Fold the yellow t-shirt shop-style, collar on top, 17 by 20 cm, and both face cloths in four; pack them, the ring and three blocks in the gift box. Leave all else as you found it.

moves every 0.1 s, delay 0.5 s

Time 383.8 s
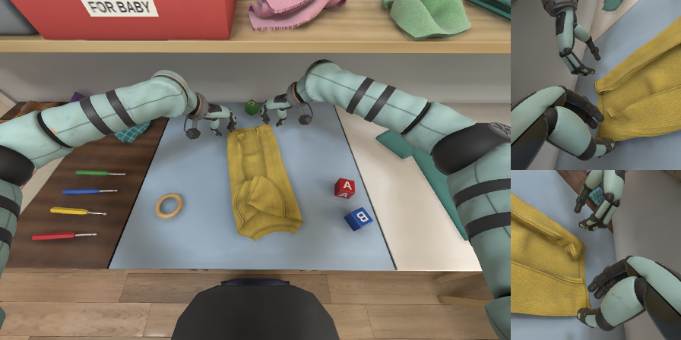C557 R514597356500599514410494542028t512519604i517560605m504560605e588554290 L476597345500599511420506440028t512481604i518440605m503440605e399553282 E500540

R497499505500509501500 L503499509500487499500
R498499505500509501500 L503500507500487499500
R499500504499510501500 L503500507500487498500
R499500503499510501500 L502500506500487499500
R498500503500510501500e493496503 L502500505500488499500
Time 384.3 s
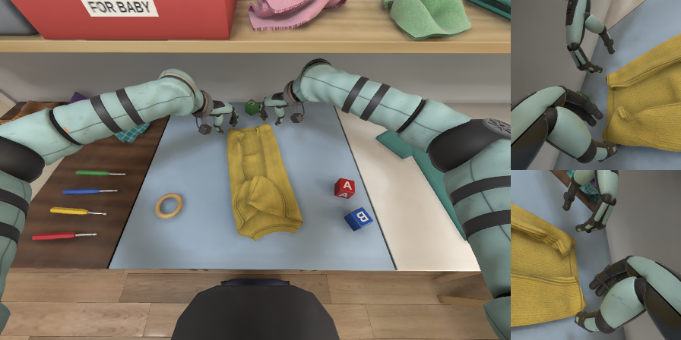C557 R512597359500599512418493556034t512516604i517563605m504562605e585553291 L478597350500599510434507425034t512484604i518438605m503437605e403553285 E500540

R498501502500510501500 L502501504500488499500
R499501501499509501500 L502502503500487499500e510500505
R499501501499509501500 L501502503500487499500
R499502501499510501500 L501501502500487499500
R499502500500510501500 L501502501500487499500
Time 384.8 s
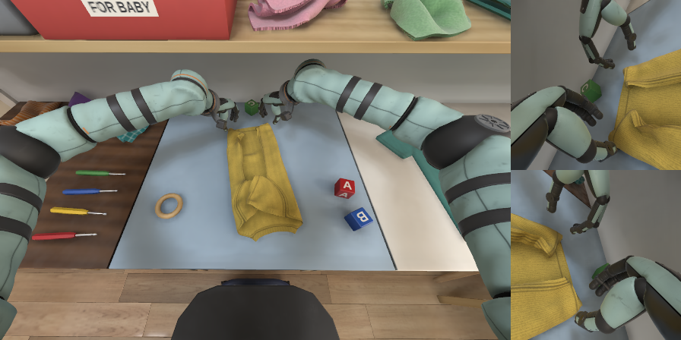C557 R511598362500599510430493571034t512516604i517563605m504562605e582551292 L479598355500600509454508411034t512484604i518438605m503437605e408553287 E500540

R500503500500509500500 L501503500500488499500
R500508499500506500500 L501508499500492499500
R500512499500503500500 L500513499500496500500
R500514499 L500514499
R500512498 L500512499
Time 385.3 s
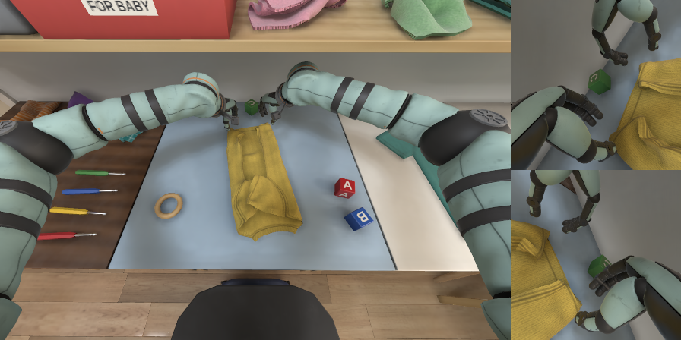C557 R511600364500600509444493583034t512516604i517563605m504562605e580551293 L480600357500600508478508403034t512484604i518438605m503437605e412554289 E500540

R500506498 L500506499
L500501498
hold
hold
hold
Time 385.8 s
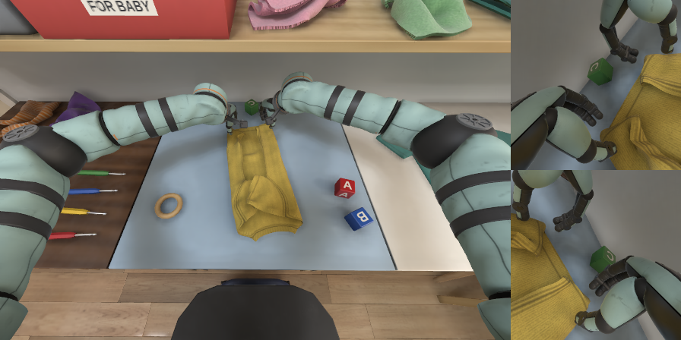C557 R511606364500600509451493587034t512516604i517563605m504562605e579554293 L480606357500600508488508401034t512484604i518438605m503437605e414557289 E500540

hold
R501499499499501500500
R501500499498501500500 L500499499499499500500
R500500498497500501500 L500499500498499500500
R500500498497500501500 L500500500497500500500
R500500499497500500500 L500500499496500500500
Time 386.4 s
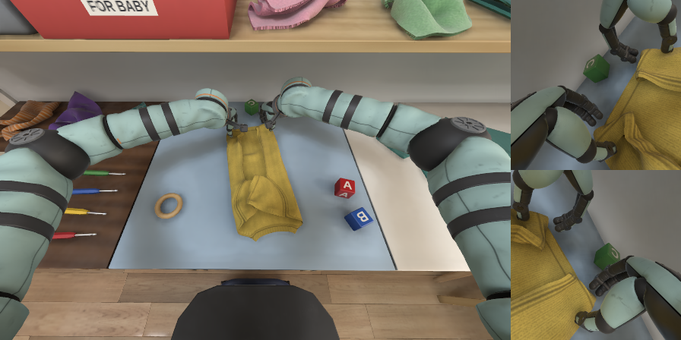C557 R510607364500600509450493587034t512516604i517563605m504562605e579555293 L480608357500600508488508401034t512484604i518438605m503437605e414558289 E500540

R500500499496500500500 L500500499496500500500
R500500498497500500500
R501500498498500500500 L500499499498500500500
hold
hold
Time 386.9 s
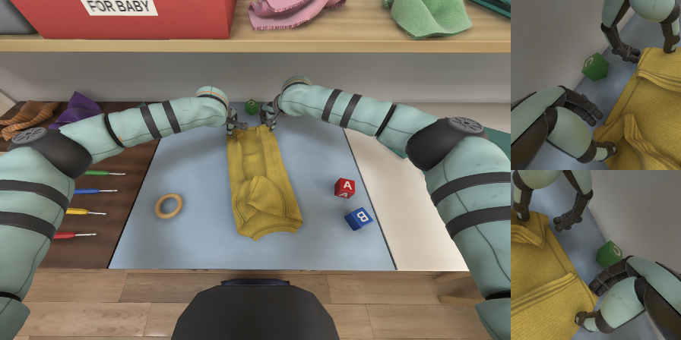C557 R511608364500600503451497587034t512516604i517563605m504562605e578555293 L480608357500600503489503401034t512484604i518438605m503437605e415558290 E500540

hold
R500499499 L500499499
L500500499
R500500498
L500500498
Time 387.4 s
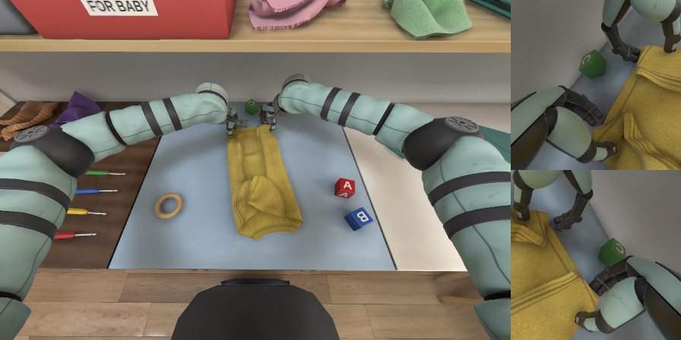C557 R511609363500600500451500587034t512516604i517563605m504562605e577555293 L480609357500600500489500401034t512484604i518438605m503437605e416557290 E500540

R500499499 L500500498
R500499499 L500500499
R500500499 Lt501501500
L500501499
hold
R500500499t501499501
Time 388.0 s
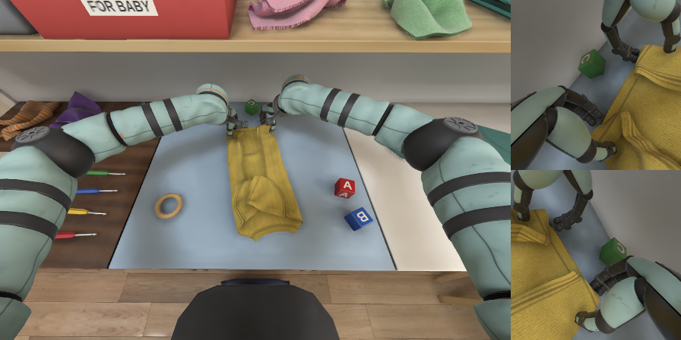C557 R511609364500600500451500587034t512516604i517563605m504562605e577555293 L480609357500600500489500401033t512483604i518438605m503437605e416558290 E500540

hold
R500501499
Lt501502501
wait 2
Rt500505500i500495500m500496500 Lt501496500i500504500m500505500
R500501499 Lt500495500
R500500499t500506500m500496500 Lm500505500
Rt501506499i500495500m500496500 Lt500495500i500504500m500505500
Rt500506499i500495500m500496500 L499501500t501495500i500504500m500505500
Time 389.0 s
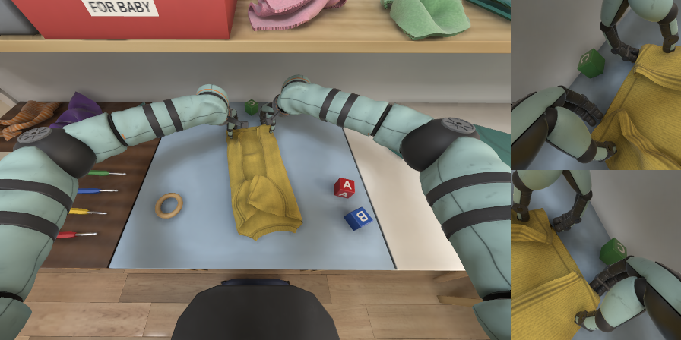C557 R511610364500600500451500587034t512516605i517563605m504562605e576555294 L480609358500600500488500401033t512483605i518438605m503437605e416558290 E500540

Rt500505500i500495500m500496500 Lt501495500m500505500
R500501499t500504500i500495500m500496500 Lt501495500i500504500m500505500
Rt500503500i500495500m500496500 Lt500495500i500504501m500505500
Rt500505500i500495500m500496500 Lt500494500m500505500
R500500500i500494500m500495500 Lt500494500i500505500m500506500
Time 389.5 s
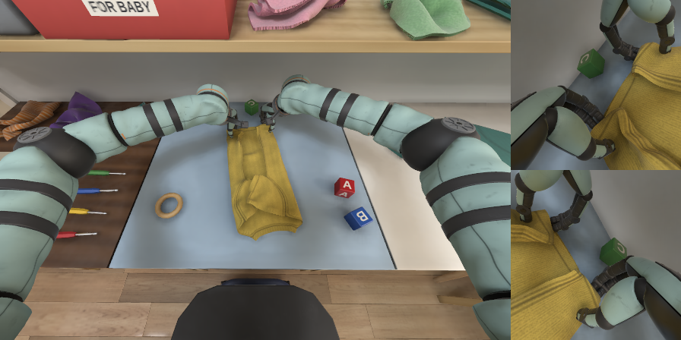C557 R511610364500600500451500587022t513522604i517556605m504557605e576555294 L480609358500600500488500401023t512479605i518443605m503444605e416558291 E500540

Rt500505500i500494500m500495500 Lt500494500i500507500m500506500
Rt500506500i500494500m500495500 Lt500493499i500507499m500506499
R500501499t500506500i500494499m500495500 Lt501492499i500507499m500506499
Rt500506500i500493499m500495500 Lt501492499i500507499m500506499
Rt501503499i500493498m500495500 Lt500498500m501506500
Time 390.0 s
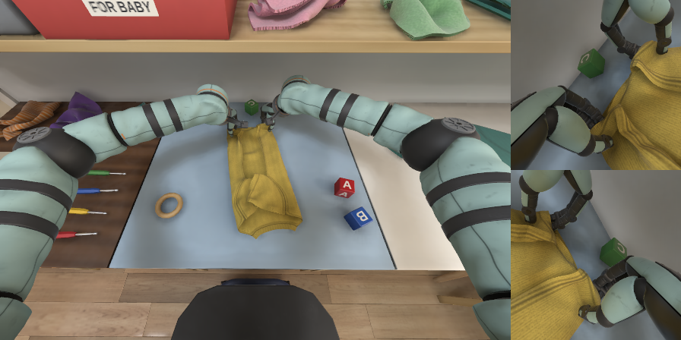C557 R511610364500600500451500587011t512526605i517549606m504551605e576556294 L480609358500600500488500401011t512474605i518448606m503451606e416558291 E500540

Rt501502499m500495500 Li499506499
R500501500i500498500m500494500 Lt500495499i499504499m501502499
R500500499t501509498i499496499m500498499 Lt501484495i498508497m500505497
Rt502520494i498489496m500496497 L500501499t503474490i498515494m501508495
Rt503529488i498483492m501493495 Lt504468485i498519491m501511494
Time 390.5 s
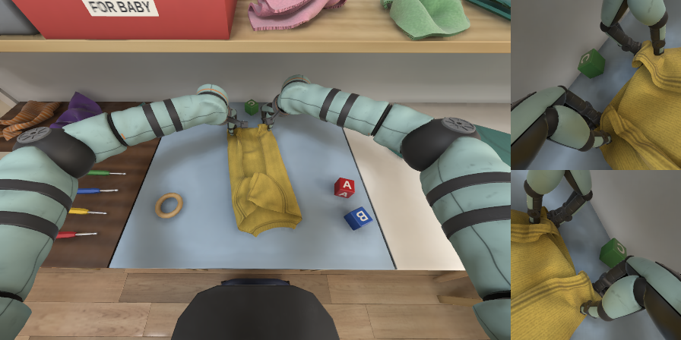C557 R511609364500600500451500587002t512529606i518544606m503544606e576556294 L480609358500600500488500401001t512471606i519456606m503457606e416558291 E500540

Rt504531485i498481490m501491494 Li498519490
Ri499480490
R501501499 Lt504469485
hold
hold
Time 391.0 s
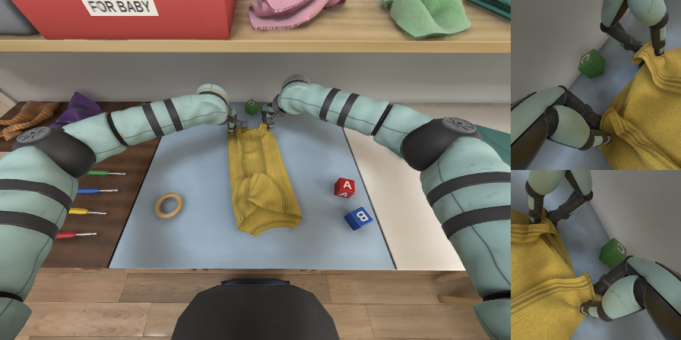C557 R511609364500600500451500587000t512530605i516543606m503542606e576555294 L480609358500600500488500401000t513470606i518458605m505458606e416558290 E500540

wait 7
L499502499
hold
L499501499
hold
Lm502511494
Li497518491
hold
hold
hold
hold
R500498499501500500500 L500498499501499500500
R500494499502500500500 L500495498502499500500
R501490498503500500500 L500490497503500500500
R501486496504500499500 L501486496504500500500
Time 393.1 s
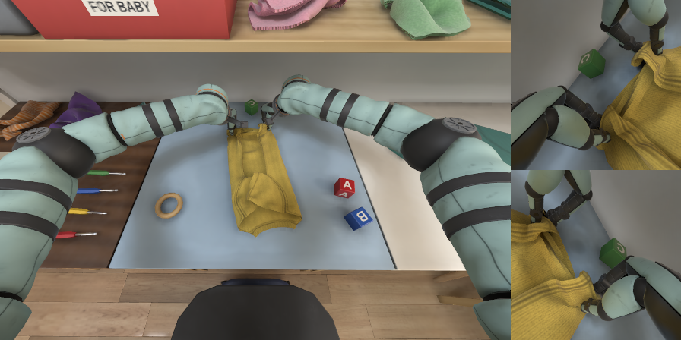C557 R511609364499600500451500587000t513531605i518543606m505543606e577555294 L480609358500600500488500401000t512469605i518458605m503459606e416558290 E500540

R500484493505499499500 L501484494505500500500
R501484493505500500500 L500484493505500500500
R502486492506500500500 L501485492506500500500
R502487491506500500500 L502487492506500500500
R501490492504500500500 L501490493504500500500
R501493494503500500500 L501493494503500500500
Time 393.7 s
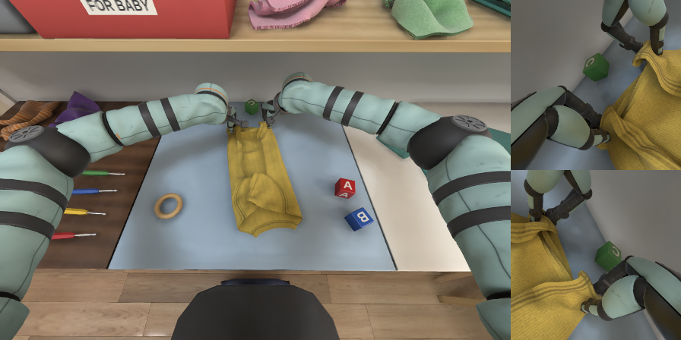C557 R511605363500600505451496587000t513531605i518543606m505543606e580553293 L480605356500600505489505401000t512468605i519458606m503459606e414556289 E500540

R500496496 L500496496
L500498498
hold
hold
hold
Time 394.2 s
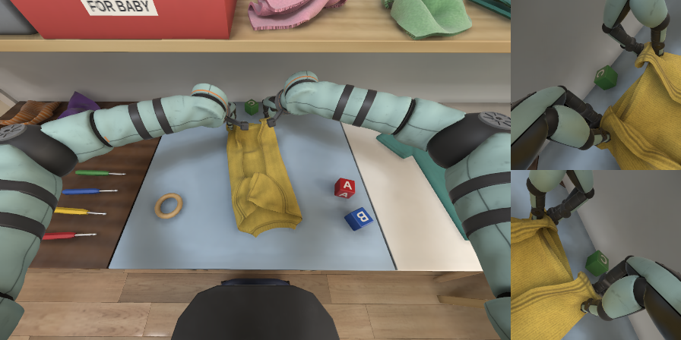C557 R511599360500599515451487586000t513531605i518543606m505543606e585551291 L481599353500599515489515402000t512468605i519458606m503459606e411555288 E500540

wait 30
R500498498 L500498498
R501495496501500500500 L501495496501500500500
R501491494502500500500 L501491494502500500500
R502486491504500500500 L501486491504500500500
R502483488504500500500 L502483488504501500500
R503482486504500500500 L503481486504501500500
R503481484504499500500 L503481485504500500500
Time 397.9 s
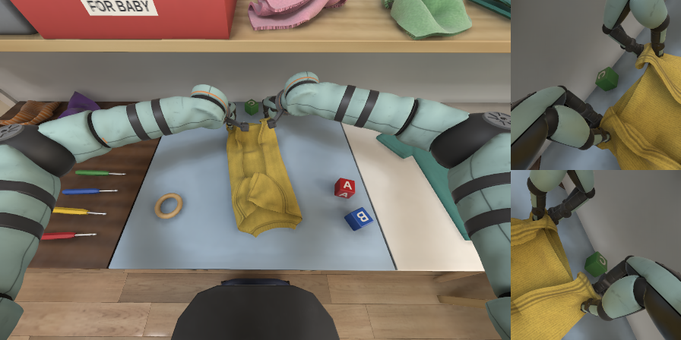C557 R511598359500599516451486586000t513531605i518543606m505543606e586551291 L481598352500599516489516402000t512468605i519458605m503459606e411555288 E500540

R503481484501499500500 L503481484501500501500
R503482483498500500500 L504482483498500501500e501487501
R503482482497500500500 L504482482497500500500e501486501
R504483482497500500500 L503483481497500500500e500488501
R503485482497500500500 L503485482497500500500
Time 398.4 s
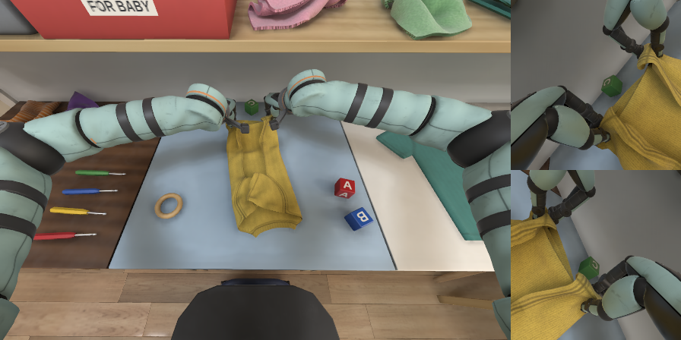C557 R513592354500598522451481585000t513531605i518543606m505543606e590548290 L482592348500598522488522403000t512468605i519458605m503459606e409552288 E500540

R503486484497500500500e506488496 L503486484
R503489487e503489497 L503489487498500500500
R502492490499500500500 L502492490
R500495494 L501496494
R500497498
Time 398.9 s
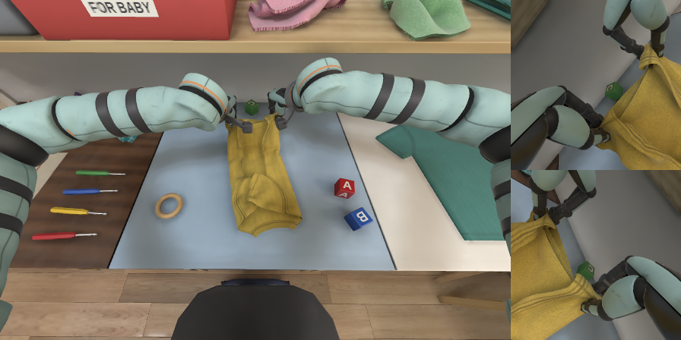C557 R515582345500598520451482585000t513531605i518543606m505543606e596541287 L484582338500598520488520403000t512468605i519458605m503459606e408545288 E500540

hold
hold
hold
B499500500
B491498500
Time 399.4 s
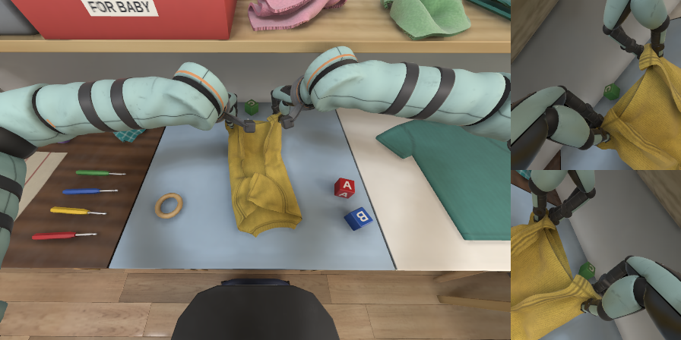C557 R515578340499598518451484586000t513531605i518543606m505543606e597537286 L485578333500598518488518402000t512468605i519458605m503459606e408542288 E500540

B478496500
L501495495 B463494500
B453492500
B448491501
B449491501
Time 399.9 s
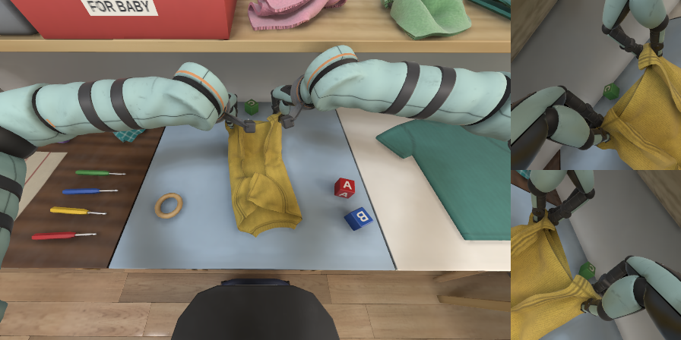C557 R516578339500598517451485586000t513531605i518543606m505543606e597537285 L485578333500598518488517402000t512468605i519458605m503459606e408542288 E500540

B456492500
B468494500
B484497500
hold
hold
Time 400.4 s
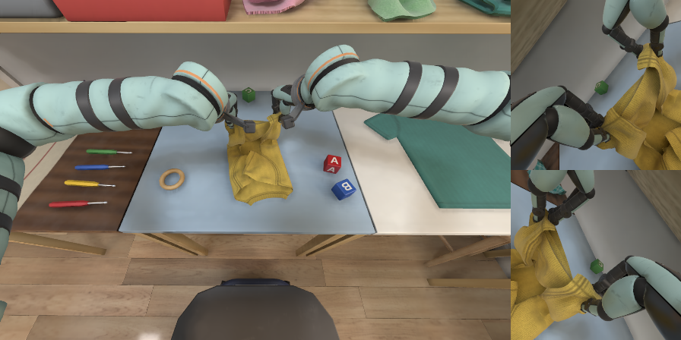C557 R516578340499598518451484585000t513531605i518543606m505543606e597538287 L485578333500598518488518402000t512468605i519458605m503459606e408542289 E500540

hold
hold
hold
hold
hold
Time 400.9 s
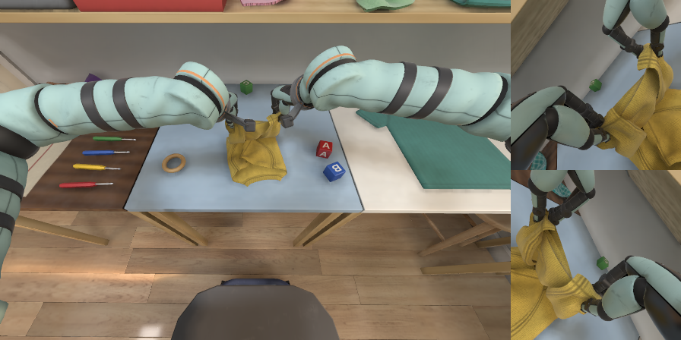C557 R516579340500599517451485586000t513531605i518543606m505543606e597538285 L485579334500598517488517402000t512468605i519458605m503459606e408542288 E500540

hold
R500498499
hold
hold
hold
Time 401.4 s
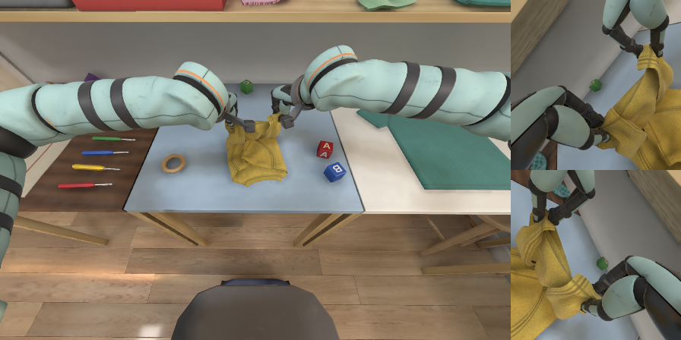C557 R516578340499598518451484586000t513531605i518543606m505543606e597538286 L485578333500598518488518402000t512468605i519458605m503459606e408542288 E500540

R500500496 L500500496
R501502493 L501501492
R502503489 L502503488
R502505485 L502505486
R502507484 L502507484
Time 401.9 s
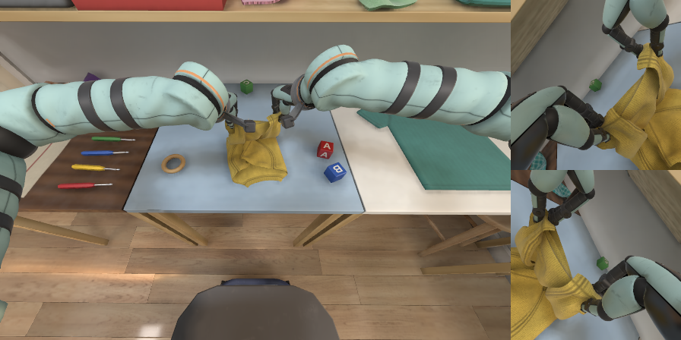C557 R516578340499598518451484586000t513531605i518543606m505543606e598537285 L485578333500598518488518402000t512468605i519458605m503459606e408542288 E500540

R503508484 L502508484499500500500
R502510485 L503509485
R502511486 L503510486
R503512487499500499500 L503512487
R502512487 L502513487
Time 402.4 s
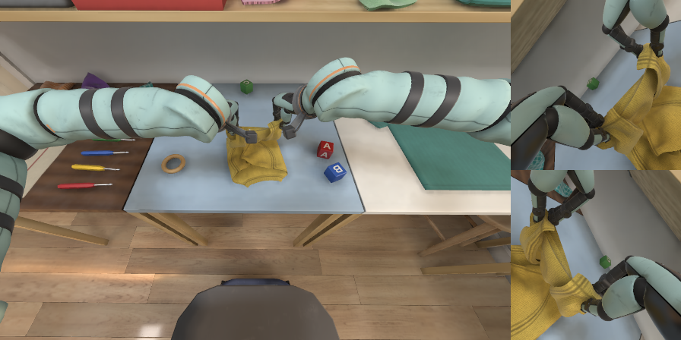C557 R517581334499598518451484585000t513531605i518543606m505543606e600539284 L486581327500598518488518402000t512468605i519458605m503459606e408543288 E500540

R502514488 L502514488
R502514490 L502514490
R501515491 L501514491
R501515492 L501515491
R501515493 L501515493
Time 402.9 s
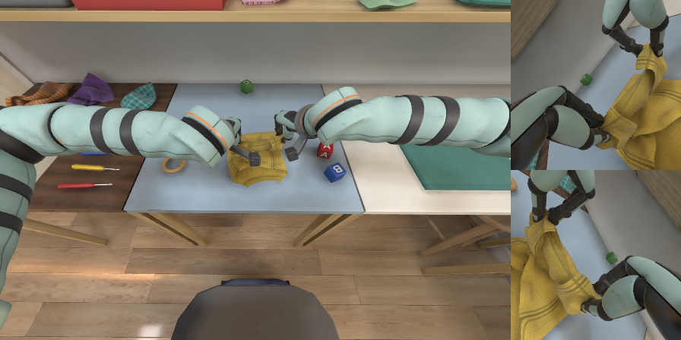C557 R518588327500598517451485586000t513531605i518543606m505543606e602542283 L487588320500598517488517402000t512468605i519458605m503459606e409546288 E500540

R501513494 L501514495
R500510496 L501510496
R500507497 L500506497
R500503498 L499503498
hold
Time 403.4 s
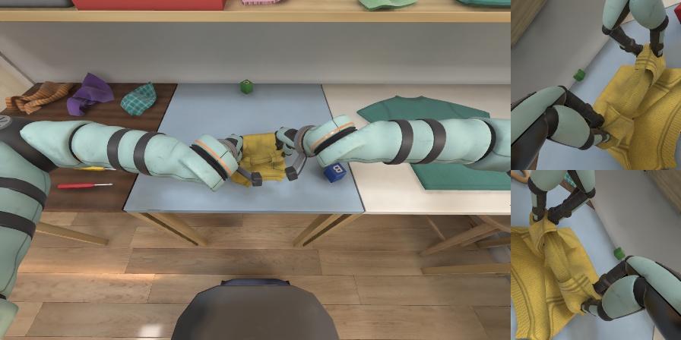C557 R519597322500599517451485586000t513531605i518543606m505543606e604548282 L488597316500599517488517402000t512468605i519458605m503459606e410552289 E500540

hold
hold
hold
hold
R500494500 L500494499
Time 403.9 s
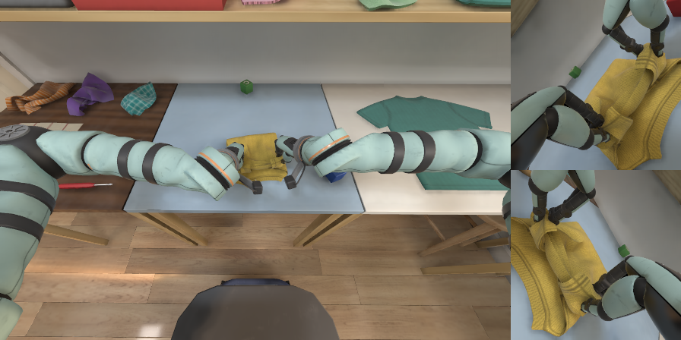C557 R519601321500599517450485586000t513531605i518543606m505543606e604550281 L488601315500599517488517402000t512468605i519458605m503459606e411555288 E500540

R499489501 L500489500
R499484502500501501500 L499484503
R499481505 L498480505
R498479507e496485503 L498478507
R498478509 L498478509
R497479512 L498478511
R497480514 L497480513
R496481516501500500500 L496482516501500500500
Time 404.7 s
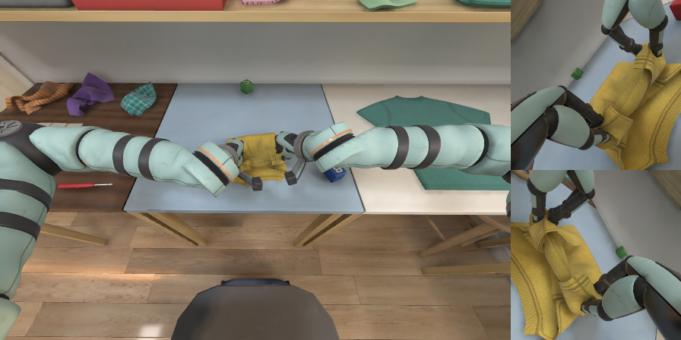C557 R519596323499599517451485586000t513531605i518543606m505543606e604547282 L488596316500599517488517402000t512468605i519458605m503459606e410551289 E500540

R496483518 L496484518
R496486519 L496486519
R496489519 L496488519
R496490519 L496490519
R496492518 L496492518
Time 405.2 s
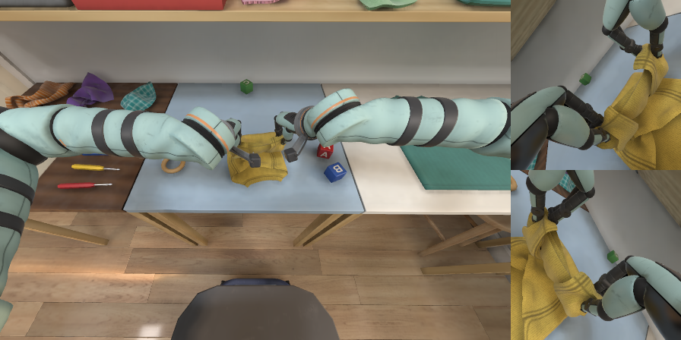C557 R517585329499599517451485586000t513531605i518543606m505543606e601540283 L487585323500599517488517402000t512468605i519458605m503459606e408545288 E500540

R497494514 L497494514
R498496510 L498496510
hold
R500498500 L500498500
hold
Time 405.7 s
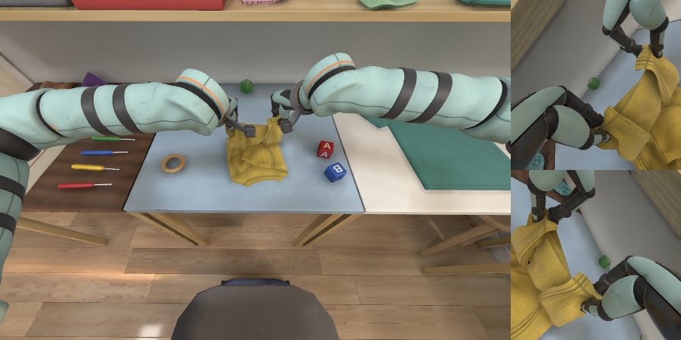C557 R515579340500599517451485586000t513531605i518543606m505543606e596538286 L484579334500599517488517402000t512468605i519458605m503459606e408543288 E500540

hold
hold
hold
R499496503 L499496502
R498493507 L498494507
R497491512 L496492513500499500500
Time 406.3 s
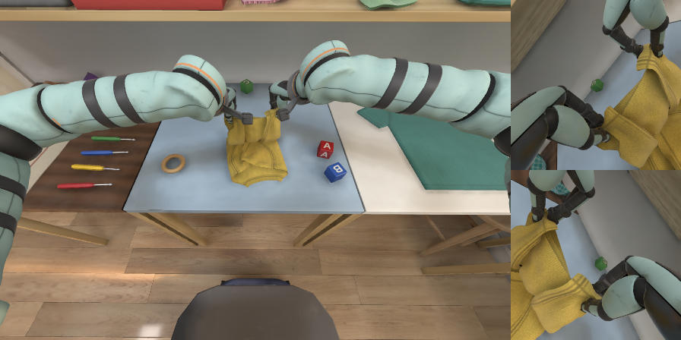C557 R514578344499598518451484586000t513531605i518543606m505543606e595538287 L484578338500598518488518402000t512468605i519458605m503459606e408544288 E500540

R496491517 L496491517
R496492520 L496492520
R495494521500500500500 L495493521
R495496521 L495495521e505499502
R496498519 L495498519
R497498515 L497498515
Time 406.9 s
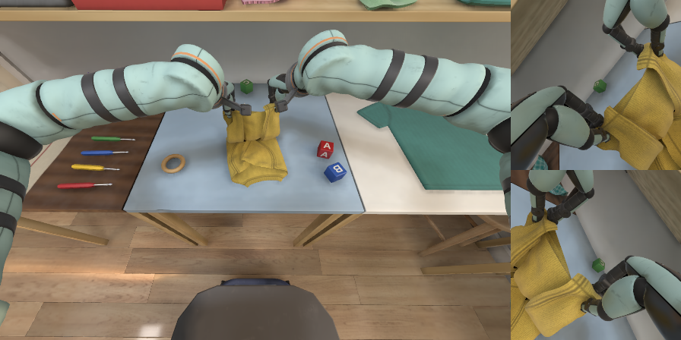C557 R513576349500598517451485586000t513531605i518543606m505543606e593538288 L483576342500598517489517402000t512468605i519458605m503459606e408543288 E500540

R498498510 L498498510
L499498504
R500498500
hold
hold
